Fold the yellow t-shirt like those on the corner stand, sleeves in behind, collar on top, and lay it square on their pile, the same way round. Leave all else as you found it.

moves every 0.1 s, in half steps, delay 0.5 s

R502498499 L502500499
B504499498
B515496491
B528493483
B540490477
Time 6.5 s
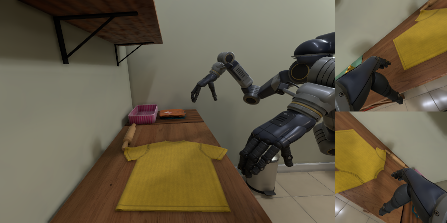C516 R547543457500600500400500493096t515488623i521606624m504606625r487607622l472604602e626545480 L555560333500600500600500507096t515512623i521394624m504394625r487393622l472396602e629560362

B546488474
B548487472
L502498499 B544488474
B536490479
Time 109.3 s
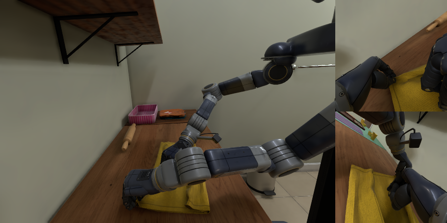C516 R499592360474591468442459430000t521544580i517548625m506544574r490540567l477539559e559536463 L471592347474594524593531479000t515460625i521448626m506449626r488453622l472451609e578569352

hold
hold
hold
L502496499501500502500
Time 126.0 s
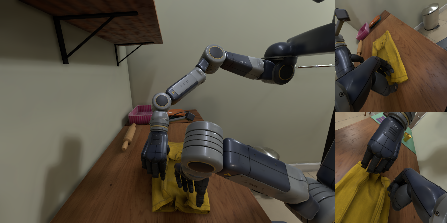C516 R490582355500600500483500402000t521544580i518548625m506544574r490540567l477539559e546493421 L514585338500600500504500400032t515477624i521430626m504430625r488429621l472427609e574574315

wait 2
R502498500t500501501i499501500
Rt499500513i499513503m500500508r500500502l500499501
Rt497486535i500529505m499506527r500497518l501497511
Rt495458541i502547501m498532545r498519545l500506534
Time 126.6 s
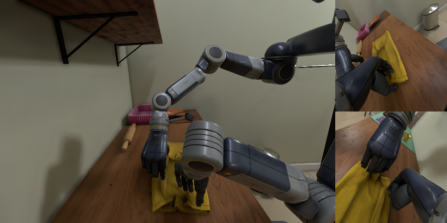C516 R490582356500600500483500402000t521544580i518548625m506544574r490540567l477539559e546493422 L514584338500600500504500400032t515477624i521430626m504430625r488429621l472427609e574575315

Rt495448527i504542497m498554540r497552551l496536546
Ri504528495m499548521r498566532l495562531
Rt499481499m500527504l495556507
Rt500493498m500515499r500518498l498526496
Rr500506499l500510495
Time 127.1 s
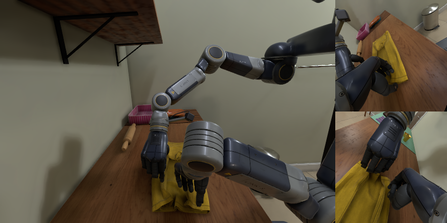C516 R490582356500600500483500402000t520543597i516562628m506543586r490538572l478537563e546494422 L514584338500600500504500400032t515477624i521430626m504430625r488429621l472427609e574575315

Rl500505497
hold
Rl499504498
hold
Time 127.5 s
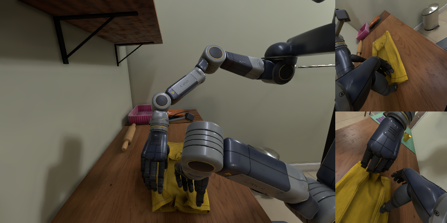C516 R490582356500600500483500402095t515491624i521605625m504598626r487600623l473593607e546494422 L514585338500600500504500400032t515477624i521430626m504430625r488429621l472427609e574575315

hold
hold
hold
hold
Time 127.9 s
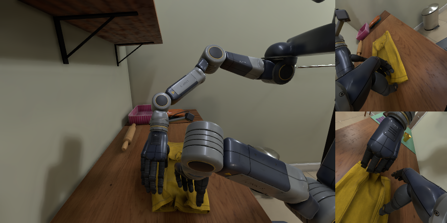C516 R490582356500600500483500402096t515488623i521606624m504606625r487606622l473601604e546494422 L514584338500600500504500400032t515477624i521430626m504430625r488429621l472427609e574575315

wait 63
R503498497t500512501i500494501m500492500r500494500l500495503 Lt500499500i500501500m500501500r500503500l500502500
R502500492t500517501i500488501m500487500r500488500l500491505 Lt501492499i500505499m500503499
R501500490502500500500t500515501i500487501m500487501l500491504e498514493 Lt500497500i500502500m500502500
R501500490502498499500t500513500i500488500m500487500r500490499l501490504e499518496 L503500503t500493498i500504499m500503499
R501500488502498499500t500514500i500488500m500488500r500489500l500492503e499518489 L503500503502500500500t500502500i500499500m500499500
R501502488t500513500i500489500m500488500r500489500l500487502e499516489 L503500503t500502501m500499500
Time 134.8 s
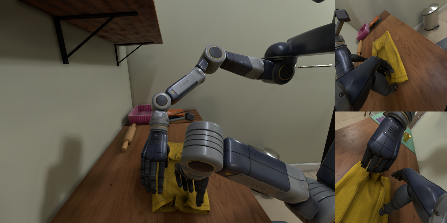C516 R490582356500600500483500402096t515488623i521606624m504606625r487606622l472604602e546494422 L514584338500600500504500400032t515477624i521430626m504430625r488429621l472427609e574575315

R501502488502500500500t500512500i500489500m500488500r500488500l500486501e500516494 L504500501m500499501
R501502488t500509500i500488500m500488500r500488500e499516489 L504502501502500500500
R502502486502500500500t500507500i500488500m500489500r500488500l500491499e498518485
R502502486t500507498i500495499m500498499e499516487 L503502503
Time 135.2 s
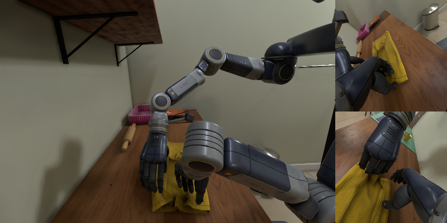C516 R490582353501600501483501401065t515509624i521589626m504588625r487592622l472592608e546495420 L514585338500600500504500400022t515471623i521434625m504433625r488432621l472429609e575575315

R501504488502500500500t500499500i500497500m500497500r500497500l500499500e497520487 L503502503502500499500
R501504488504500499500t500505499i500495499m500497500r500497500l500498500e501520482 L503504503
R501504488t502518495i500488497m501493498e499522481 L504504501502498500500
R501504488502498500500t500501500i500499500m500499500e500522485 L504504501
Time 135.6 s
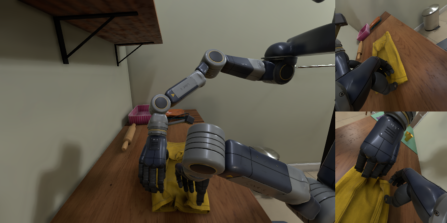C516 R489583351501600502483503401038t515522624i521576626m504575625r487578622l472577610e546498418 L515585339500600502504502400027t515474624i521432625m504432626r488432621l472429609e575575315

R502504490502498500500t499494502i500504501e500520485 L504504501
R502504490e501518488 L503506503502500500500
R502504490502500500500t500495501e501518488 L503506503
R501506494e501520490 L503506503502500500500
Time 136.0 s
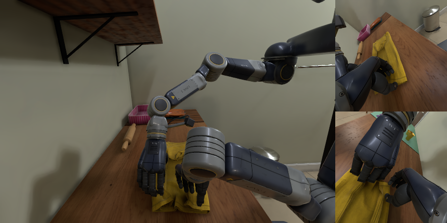C516 R489584347501600505484505402024t515528623i521566625m504568625r487570622l472572609e546501415 L515586339500600503504503400027t515474624i521432625m504432626r488432621l472429609e576575316

R502506492 L502506500
R502506492 L502506500502500500500
R501508494 L502506500
R503508497e499522496 L503508503502500500500
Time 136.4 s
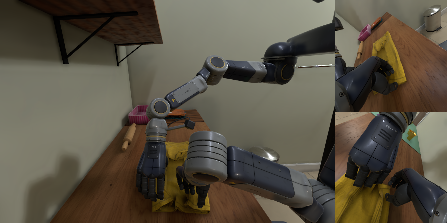C516 R489585344501600507484507401025t515527624i521567625m504568625r487568622l472570609e546504413 L515587339500600505505505400027t515474624i521432625m504432626r488432621l472429609e577576316

R503508497e499522498 L503508503
R502508500e501522496 L501506502e500500500
R502510500 L502506500500498500500e504496499
R504512501 L502510500
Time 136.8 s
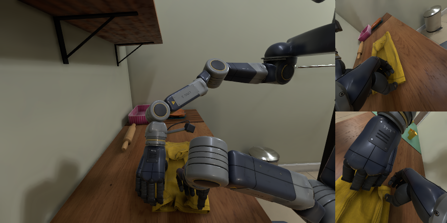C516 R489587343501600507484507401027t515526624i521567625m504568625r487568622l472570609e546507411 L515589339500600506505506400027t515474624i521432625m504432626r488432621l472429609e578577316

R504512501 L502512500
R504514501e502524500 L502512500
R502512500 L501510502
R501512502 L501508502
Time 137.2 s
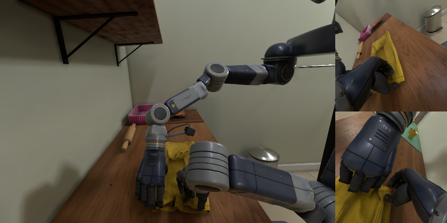C516 R489590342501600507484507401027t515526624i521567625m504568625r487568622l472570609e546511410 L515591339500600507505507400027t515474624i521432625m504432626r488432621l472429609e579578316

R503512503 L501508502
R504510501 L502508500
R504504501
hold
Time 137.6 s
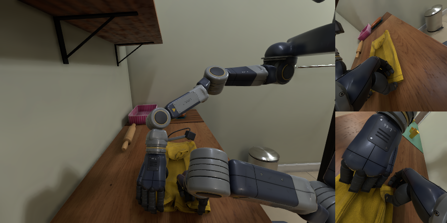C516 R489593342501600507484507401027t515526624i521567625m504568625r487568622l472570609e546514410 L515594339500600507506507400027t515474624i521432625m504432626r488432621l472429609e580578316

Li500500501
Lt500501500
Rm501501501
Rt500504501i500497501m500497501r500495500l500496500 Lt500496500i500505500m500504500r500503500l500504500
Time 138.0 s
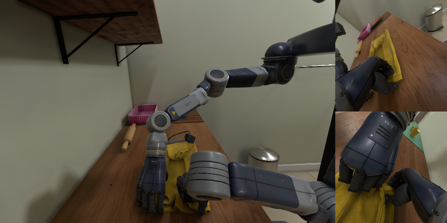C516 R489595342501600507484507401027t515525624i521567625m504567625r487568622l472570609e547517409 L515595339499600507506507400027t515474624i521432625m504432625r488432621l472429609e581578316

Rt500505500i500496500m500496500l500495500 Lt500495500i500507500m500505500r500504500l500505500
Rt500506500i500495500m500495500r500494500l500495500 Lm500505500r500504500l500505500
Rt500507500i500494500m500495500r500494500l500495500 Lt500496500i500508499m500505500r500504500l500505500
Ri500495500m500496500r500494500l500495500 Lt500496500i500508499m500505500r500504500l500505500
Rt500507499i500494500m500495500r500494500l501495500 Lt500496500i500507499m500505500r500504500l500505500
Rt500508499i500494500m500495500r500494500l501495500 Lt500495500i500507500m500505500r500504500l500505500
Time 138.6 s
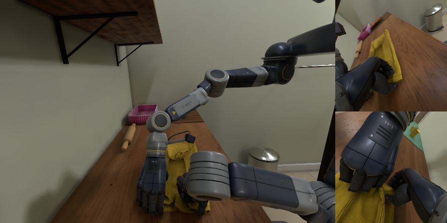C516 R489595342501600507484507401026t515526624i521567625m504566625r487567622l472569609e547517409 L515595339499600507506507400026t515474624i521433626m504433625r488433621l472430609e581578316

Rt501508499i500494500m500495500r500494500l500495500 Lt500495500i500506500m500505500r500504500l500505500
Rt501503499i500493499m500495500r500494500l500495500 Lt500495500i499502499m500505500r500504500l501505500
Rt501501499i500492499m500495500r500494500l500495500 Lt500494500m500506500r500504500l501505500
Ri500493498m500494499l500495500 Lt500493500m500506500r500504500l500505500
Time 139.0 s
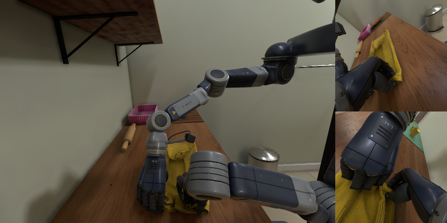C516 R489595342501600507484507402014t515531625i521560626m504560625r487558622l472562609e547517409 L515595339499600507506507400012t515467624i521441626m504440625r488439621l472438609e581578316

Ri500493498m500494499r500497499l500495500 Lt500491499m500501499r500504500l500505500
Rt501503499i500498499m500499499l500496500 Lt501489496i500505498m500503498r500506500l500503500
Rt502518495i499491497m501497498 Lt503474489i499514495m501508496
Rt504532487i498484493m501493496 Lt505462479i499521491m501513494r500504500l500501500
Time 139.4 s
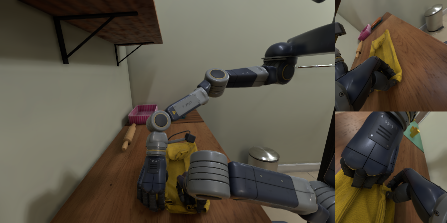C516 R489595342501600507484507401005t515534625i521554626m504554626r487551622l472555609e547517409 L515595340499600507506507400005t515464625i521444626m504445626r488444621l472444609e581578316

Rt506540479i497478489m501489494 Lt506458476i499523490m501514494
Rt506539479i498477488
Ri499476488
Rm500489494
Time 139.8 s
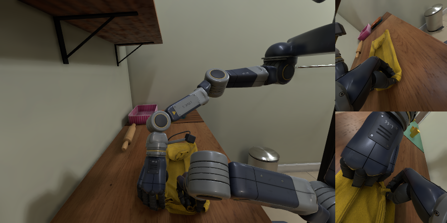C516 R489595342501600507484507401003t514532624i522550625m504551625r487547621l472550609e547517409 L515595339499600507506507400002t514461625i521443626m504445626r487450622l472450609e581578316

Rt506539479m500488494
hold
Ri497475487 L504506501
hold
hold
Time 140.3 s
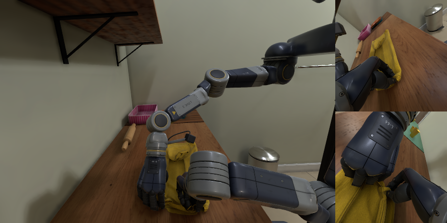C516 R489595342501600507484507401000t514537624i521551626m505550625r487547621l472549609e547517409 L515595339499600507506507400000t514460625i519445625m505446626r487452622l472450609e581578316

hold
R501498502498500500500 L504498501
R501490504496500499500 L504492501
R500482506494500500500 L503484505496500499500
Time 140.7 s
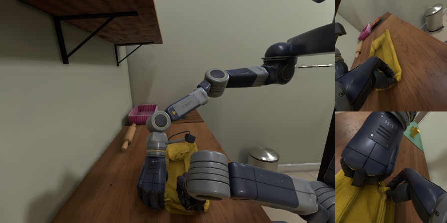C516 R489595342501600507484507401000t515538624i522551626m506550625r487547621l472549609e547517409 L515595339499600507506507400000t514460625i519445625m505446626r487452622l472450609e581578316

R498476508491500502500 L504476507
R498474510491500502500 L506474510494500500500
R501474513491500502500 L505474512
R500472516491500502500 L504472516494500499500
R498472522491498502500 L503472519494500499500
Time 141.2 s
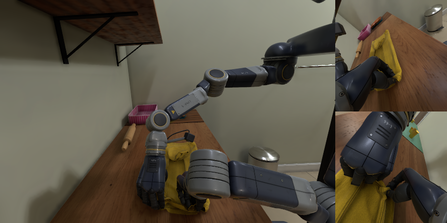C516 R488594342501600506484506401000t515538624i522551626m507550625r487547621l472549609e546516410 L515594339499600507506507400000t514460625i519445625m505446626r487452622l472450609e581578316

R501472527492498500500 L504472526494500500500
R501470529492498500500 L505472528494500500500
R500472531491498502500 L507472531494500499500
R501472529491498502500 L507472531494500499500
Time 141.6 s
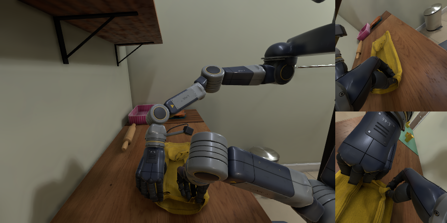C516 R487588344500600499484499401000t515538624i522551626m507550625r487547621l472549609e545513416 L516588341500600503506503400000t514460625i519445625m505446626r487452622l472450609e579577316

R501472529492500500500 L505472528494500500500
R503472528494500500500 L504472526496500501500
R504474526494500500500 L504474526496500499500e480486497
R504474526 L504476526496500499500e480484491
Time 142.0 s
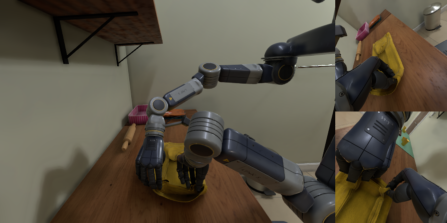C516 R487582349499600493486493401000t515538624i522551626m507550625r487547621l472549609e544510425 L516582346500600498506498400000t514460625i519445625m505446626r487452622l472450609e575575318

R504476524496500501500 L504478524496500501500e481486493
R505478522496500501500 L505478522496502501500e482486497
R505482520496500501500 L503482519496500499500e482486499
R504484516 L502484515e485488500
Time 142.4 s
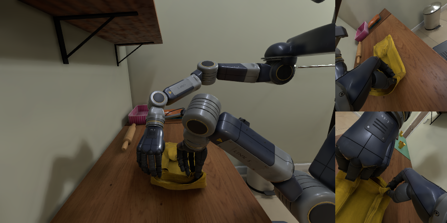C516 R487577354498599488486488402000t515538624i522551626m507550625r487547621l472549609e545507434 L517577352500600494506494400000t514460625i519445625m505446626r487452622l472450609e572573320

R504490509 L502490509e492494500
R503496503 L503496503
hold
hold
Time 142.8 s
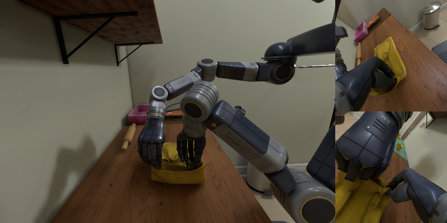C516 R487572360498599484486484402000t515538624i522551626m507550625r487547621l472549609e546504441 L518572357500600490505490401000t514460625i519445625m505446626r487452622l472450609e568570318

hold
hold
hold
hold
L502500500498500501500
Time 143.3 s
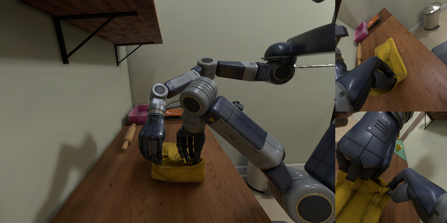C516 R487570361497599483486483402000t515538624i522551626m507550625r487547621l472549609e547503443 L518570359501600490506490401000t514460625i519445625m505446626r487452622l472450609e566569318

R503494505498500500500 L501496504
R503488511 L503488511
R504482517498500501500 L504482517e485488500
R503480519496500501500 L503480519498500500500e482484499
R503478521496500501500 L503480519e481484501
R504478524496500501500 L504478524498500500500e482484506
R506478526496500501500 L504478526e480482505
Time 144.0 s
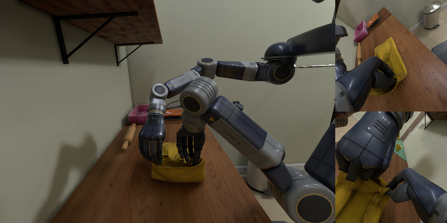C516 R487570361498599483486483402000t515538624i522551626m507550625r487547621l472549609e547503443 L518570359500599489506489401000t514460625i519445625m505446626r487452622l472450609e566569319

R505478528496500499500 L505478528498500500500e480478499
R505478530496500499500 L505478530498500500500e477476494
R504478532496500501500 L504478532498500501500e475472494
R503478536496500501500 L506478534496500501500e474470497
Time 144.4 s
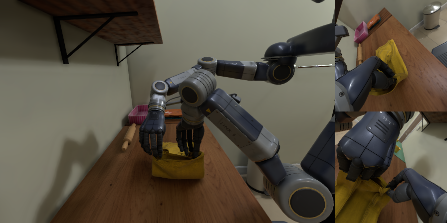C516 R488567365497598481487480403000t515538624i522551626m507550625r487547621l472549609e548502448 L518567362501599488506488401000t514460625i519445625m505446626r487452622l472450609e563566319

R505476538494498500500 L505476536496502499500e471466501
R507478539494498500500 L507478539496502499500e470462503
R506480541494498500500 L506480543494502500500e472460505
R506482543494498500500 L506484543494502500500e473460508
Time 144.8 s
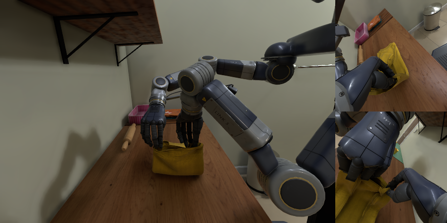C516 R488561372497597477486477404000t515538624i522551626m507550625r487547621l472549609e550500454 L518561369501599487505487401000t514460625i519445625m505446626r487452622l472450609e558562319

R505488545494498500500 L506488543496500501500e477462509
R505496545494498500500 L505494545496500499500e481468516
R505500547494500500500 L505500547494502499500
R504502549494500500500 L504504549494502500500
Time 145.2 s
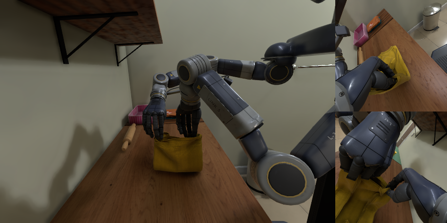C516 R489557380497596473487473405000t515538624i522551626m507550625r487547621l472549609e554499461 L519557377501599483504483402000t514460625i519445625m505446626r487452622l472450609e552555319

R504504549496498501500 L506504549496502501500
R507508547496498501500 L507506547496502501500
R507508547494498500500 L505508547494500500500m500513493
R505510545494498500500 L505510545494500500500
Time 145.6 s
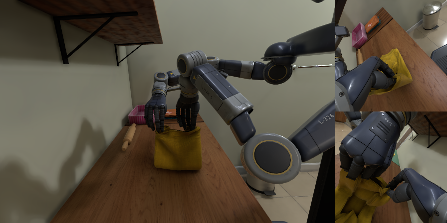C516 R489554388496595469489469406000t515538624i522551626m507550625r487547621l472549609e557501467 L519554386501598479504479402000t514460625i519445625m505446626r487452622l472450609e547546321

R504514542 L506514543496502501500
R504516540498498501500 L504518540496502501500t507458476
R506522541496498499500 L504520540496502501500i500522489
R507524539 L507524539
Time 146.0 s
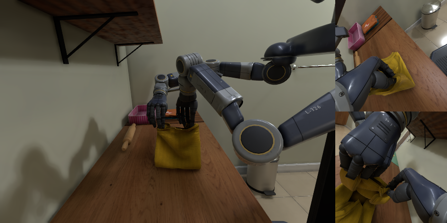C516 R490556400496593465490464407000t515538624i522551626m507550625r487547621l472549609e561504473 L520556398501597474502474403000t514460625i519445625m505446626r487452622l472450609e546542329

R505526536498500501500 L505528536496502501500
R504528534498498501500 L504528534r500501500
R505528530498498500500 L504526532496500501500
R506526526498498500500 L505526528
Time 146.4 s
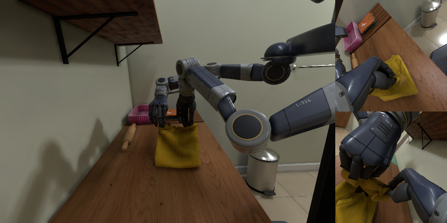C516 R491559410496592461491461408000t515538624i522551626m507550625r487547621l472549609e563508476 L521559407501595470501470405000t514460625i519445625m502447625r487452622l472450609e546540338

R506526526 L506526526498502500500
R504526526498500501500 L504526524496502499500
R502526523498500501500 L502526523496500501500
R503524519 L505526522498500501500
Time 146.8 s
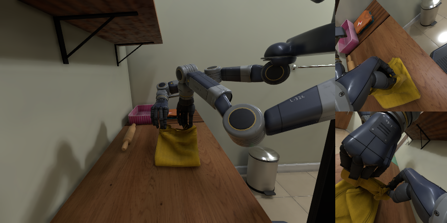C516 R491565419496591459492458409000t515538624i522551626m507550625r487547621l472549609e565513478 L521565416500594466500466406000t515460625i521445626m502447626r487453622l472450609e547538345

R504524517500498500500 L506526518498502501500
R504524516498498500500 L504524516
R505524514 L502522515498500500500
R505522514 L503522513498500500500
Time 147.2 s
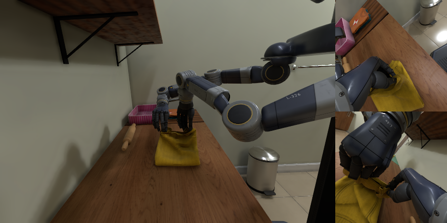C516 R492571425497590457493457410000t515538624i522551626m507550625r487547621l472549609e566518478 L522571422500593463499463407000t515460625i521445626m502447626r487453622l472450609e549537350

R503518511 L503520511498500501500
R502514507 L502514507
hold
hold
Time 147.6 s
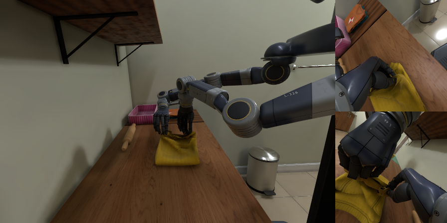C516 R492577429497589455493455411000t515538624i522551626m507550625r487547621l472549609e565522477 L522577427499592461499461408000t515460625i521445626m502447626r487453622l472450609e551537355

hold
hold
hold
R503496497 L503500497
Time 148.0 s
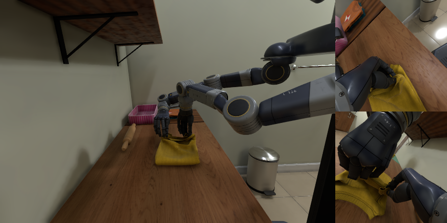C516 R492581432497589455493455411000t515538624i522551626m507550625r487547621l472549609e564525475 L522581430500591459499459409000t515460625i521445626m502447626r487453622l472450609e553536359

hold
hold
R503498497 L503498497
hold
hold
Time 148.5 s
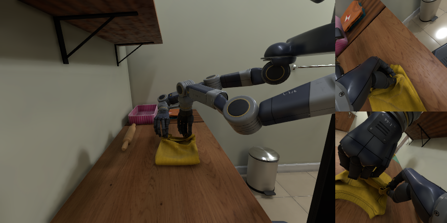C516 R492581432497589455493455411000t515538624i522551626m507550625r487547621l472549609e564525475 L522581430499591460499459409000t515460625i521445626m502447626r487453622l472450609e553536359

R502498499498500501500
hold
R503498497500500500500
hold
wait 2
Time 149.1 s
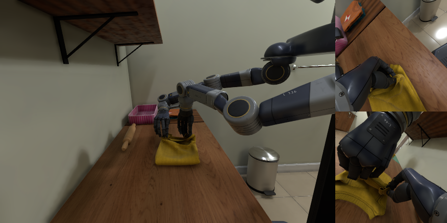C516 R492581432497589455493455411000t515538624i522551626m507550625r487547621l472549609e564525475 L522581430499591460499460409000t515460625i521445626m502447626r487453622l472450609e553536358

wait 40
R504500501 L502502500
R505506503 L503506503
R504510507 L505508505
R504510507 L504512507
R504512507 L504512509
